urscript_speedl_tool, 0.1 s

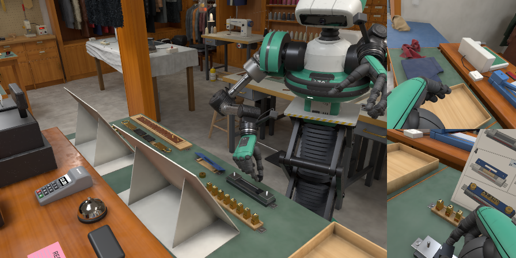R 182 580 869, 33 90 -29, -63 -2 -78, 7, tips 15 30 124, 16 60 126, 6 45 63, -10 41 57, -22 41 51. L 371 274 724, -73 63 -27, -38 -4 92, 96, tips 15 12 123, 21 -106 124, 4 -106 125, -13 -107 122, -28 -104 102. Camera 1499, -2 42 91, 100 5 0

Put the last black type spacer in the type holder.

speedl(in_tool([-0.186, -0.024, -0.061, -0.25, -0.02, 0.58]), a=5) # right
rq_move(255) # right
set_thumb([0.000, 0.000, 0.000]) # right
set_index([0.000, 0.000, 0.000]) # right
set_middle([0.000, 0.000, 0.000]) # right
set_ring([0.000, 0.000, 0.000]) # right
set_little([-0.005, 0.013, -0.011]) # right
speedl(in_tool([0.000, 0.000, 0.000, 0.00, 0.00, 0.00]), a=5) # left
rq_move(0) # left
set_thumb([0.000, 0.000, 0.000]) # left
set_index([0.000, 0.000, 0.000]) # left
set_middle([0.000, 0.000, 0.000]) # left
set_ring([0.000, 0.000, 0.000]) # left
set_little([0.000, 0.000, 0.000]) # left
